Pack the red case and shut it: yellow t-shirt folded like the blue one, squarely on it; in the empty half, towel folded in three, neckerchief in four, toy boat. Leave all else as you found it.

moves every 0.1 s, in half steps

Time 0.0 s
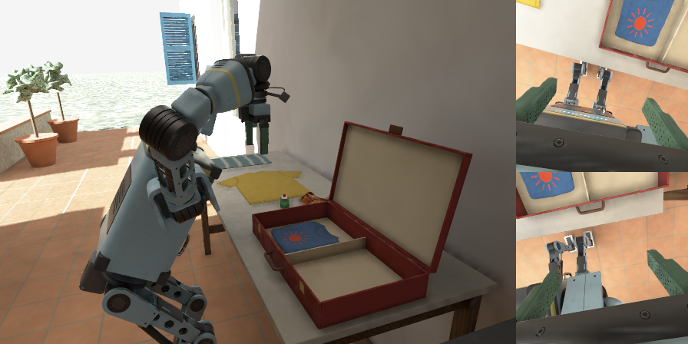C517 R491553482499600501533501406110e444528429 L486548561499600500533500406110e449531616

hold
hold
B500503500
B500506500
B500509500
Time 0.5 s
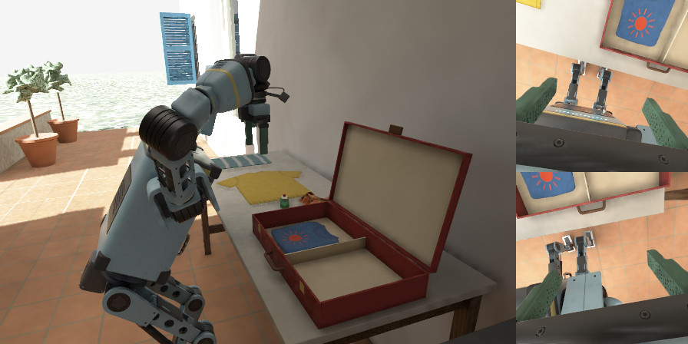C517 R491553483499600501533501406110e444528430 L485548562499600500533501406110e448531618

B500511499
B501514499
B501517499
B500519499
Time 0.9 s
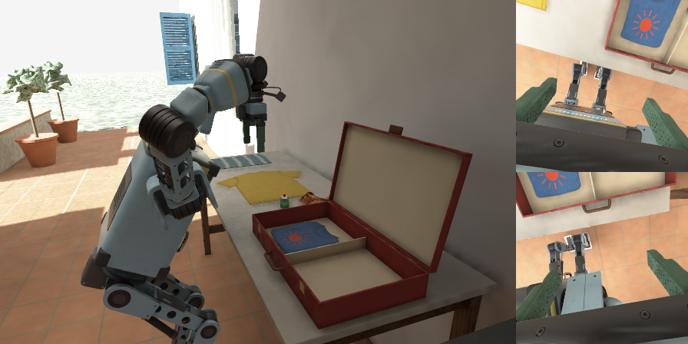C517 R489553489499600501533501405110e442528436 L484548568499600500533501406110e447531623

B500522499
B501524499
B501526499
B501528499
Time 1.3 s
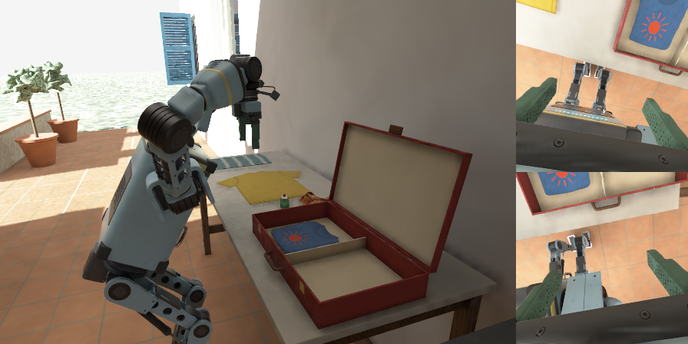C517 R485553499499600501532501405110e438528445 L480548578499600500533501405110e444531632

B501531499
B501533499
B501534498
B501535498
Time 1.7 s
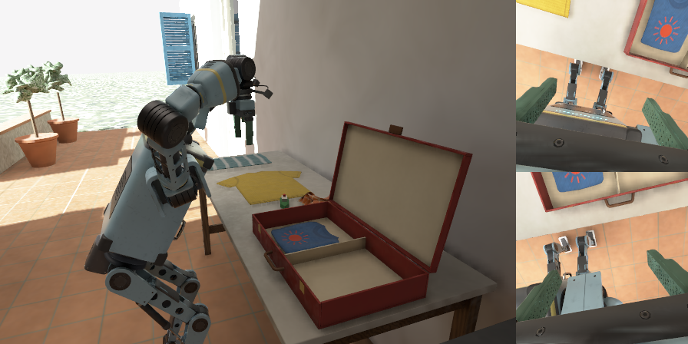C517 R481553512499600501532501405110e434528458 L476548591499600500532500405110e440531645

B501537498
B500537499
B501538498
B501539498
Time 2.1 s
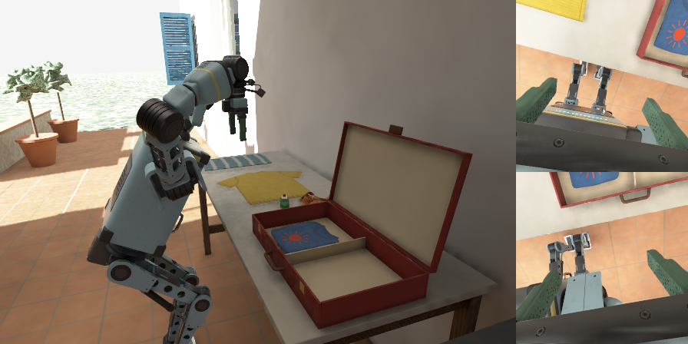C517 R476552527499600501531501405110e428528473 L471548606499600500532500405110e436531660

B501540498
B501541499
B501541498
B501540498
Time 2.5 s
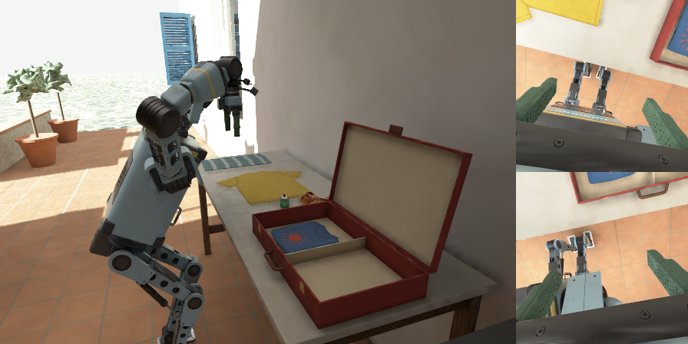C517 R470552544499600501531501405110e423528490 L466548623499600500531500405110e431531677

B501540498
B501540498
B501539498
B501538499
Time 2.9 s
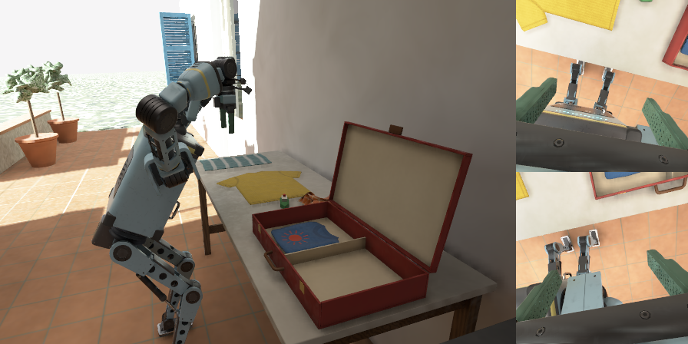C517 R465552559499600501530501405110e417528506 L462548639499600500531500405110e427531693

B501537499
B501536498
B501534498
B501532499
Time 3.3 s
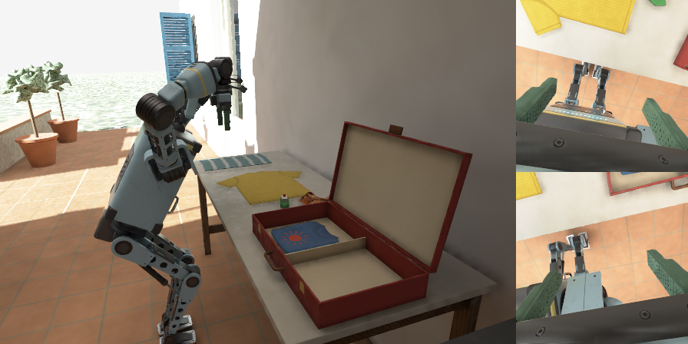C517 R461552573499600501530501405110e412528520 L458548653499600500530500405110e423531707

B501531499
B501530499
B501528499
B500525499
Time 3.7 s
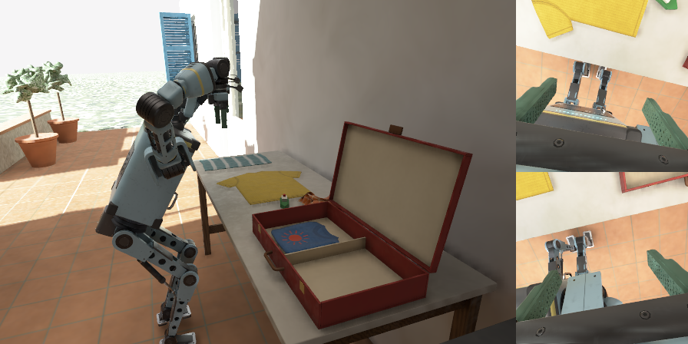C517 R457552585499600501530501404110e409528533 L454548665499600500530500405110e419531720

B500522499
B500520499
B501518499
B501515499
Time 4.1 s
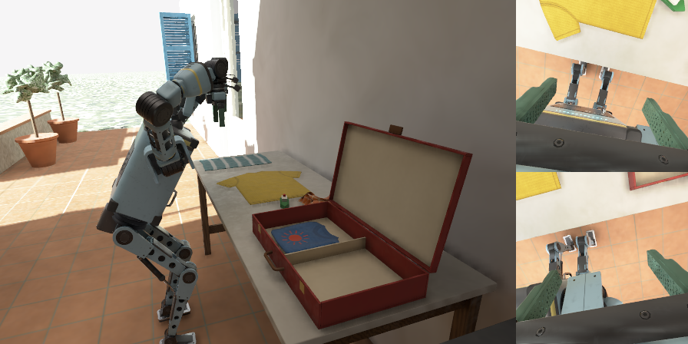C517 R454552593499600501529501404110e406528541 L452548672499600500530500404110e417531728

B500512499
B500510499
B500507500
B500504500
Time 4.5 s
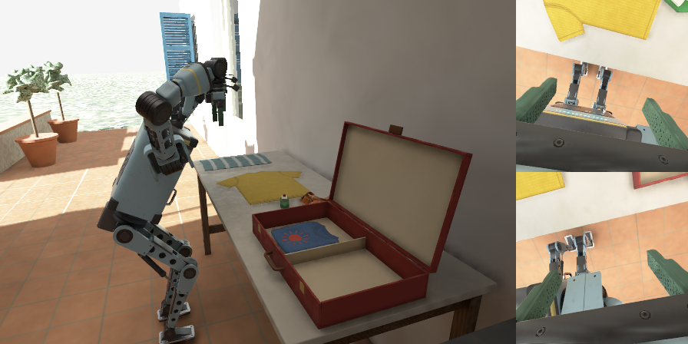C517 R453552596499600501529501404110e404528545 L451548676499600500530500404110e416531732

hold
hold
hold
hold
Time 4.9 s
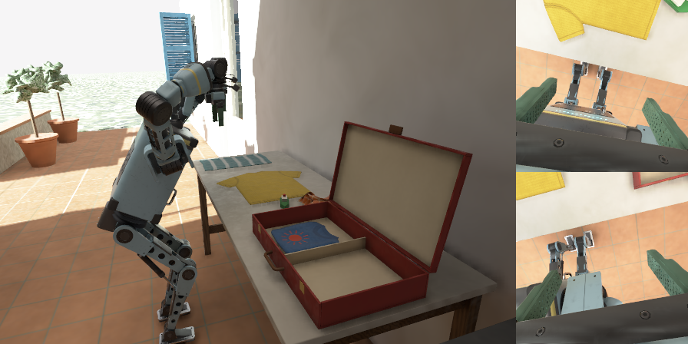C517 R453553596499600501529501404110e404528545 L451548675499600500529500404110e416531732

hold
L495514507500508500497
L492526511500516500494
L490534516500520500500
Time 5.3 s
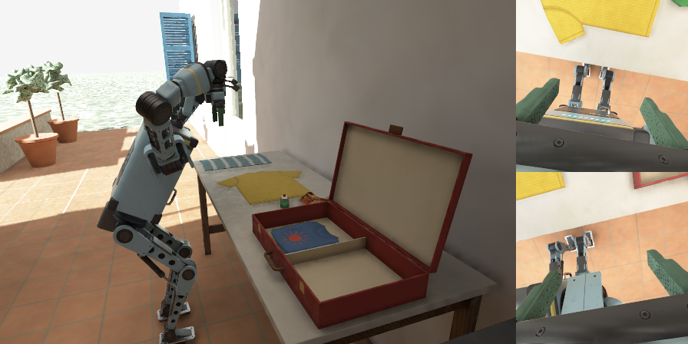C517 R453553596499600501529501404110e404528545 L450552677499600500522500402104e417532735

L489534518500522500497
L487538518500524500500
L487540518500526500495
L487544518500526500500
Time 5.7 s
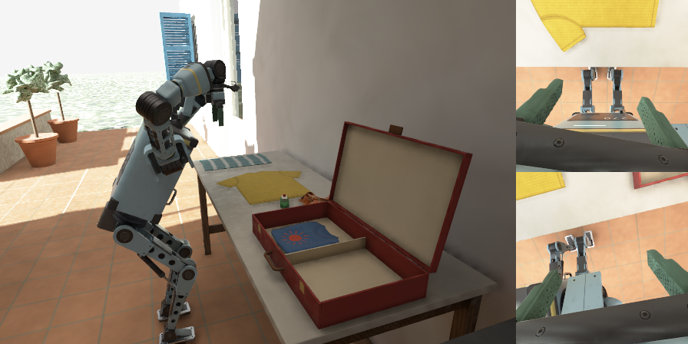C517 R453552596499600501529501404110e404528545 L447560681500600500504500400096e418536744

L487546520500528500496
L485546523500530500500e504526540
L483548523500530500495e502526540
L483550523500532500500e504532540
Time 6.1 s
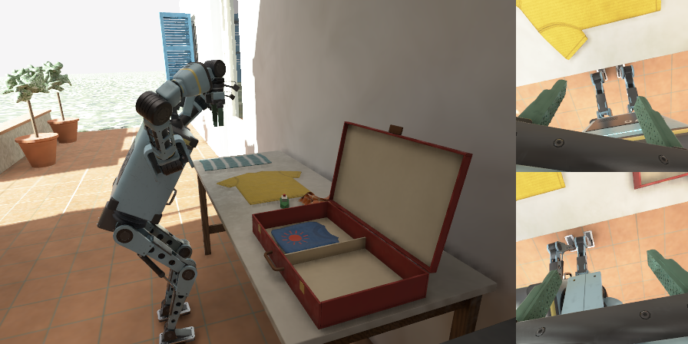C517 R453552596499600501529501404110e404528545 L444571686500600500482500402087e419542752

L483552523500532500495e506536538
L484552525500534502500e506538538
L484554525500534502496
L484554525500534500500
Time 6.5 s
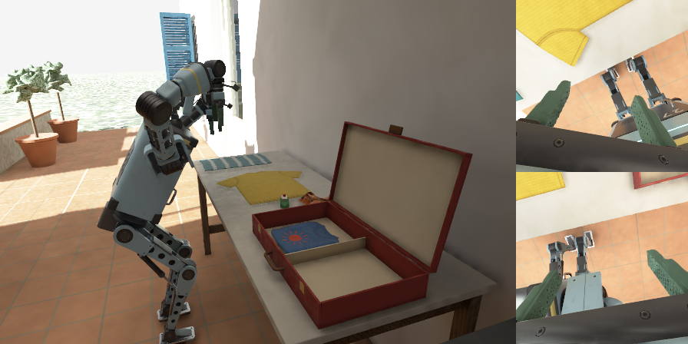C517 R453552596499600501529501404110e404528545 L440582691500600500458500409078e421550760

L482554525500534500495
L482554525500534500500
L482556525500534500495
L483554523500532500500e491532532
